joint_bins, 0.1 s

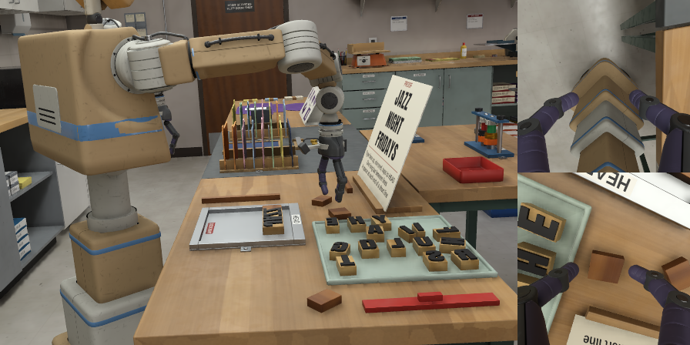R joints 98 36 -115 78 -71 10 59, 450 -341 70, -1 0 -100, 29 96 0, 55, tips 0 -36 146, 0 36 146. L joints 115 46 -122 132 -69 3 -53, 299 299 117, 0 1 -100, 71 -70 0, 56, tips 0 37 146, 0 -36 147. Torso joints 504. Base. Camera -464 -1304 467, 57 79 -25, 80 -59 -6

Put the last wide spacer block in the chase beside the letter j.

126 124 128 118 128 130 131 112 128 128 128 128 128 128 128 128 128 128 128 128 128 113 128 128 128 128 128 128 128 128 128 128
